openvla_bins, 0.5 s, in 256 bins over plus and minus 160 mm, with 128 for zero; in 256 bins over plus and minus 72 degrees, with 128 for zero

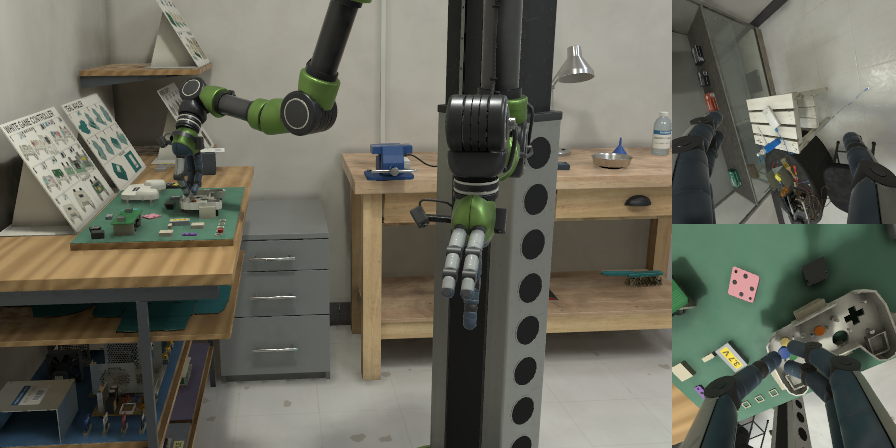R -370 -89 1853, 0 97 25, 33 -24 91, 4, tips 0 -11 145, 12 12 147, -12 6 145. L 165 102 944, -17 93 -34, 26 37 89, 126, tips 0 75 145, 12 -74 147, -12 -74 147. Base. Camera 474, -1 -97 -26

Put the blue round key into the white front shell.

130 137 133 129 130 128 0 128 128 128 128 128 128 128 128 128 128 128 128 128 128 128 255 128 128 128 128 128 128 128 128 128 128 128 128
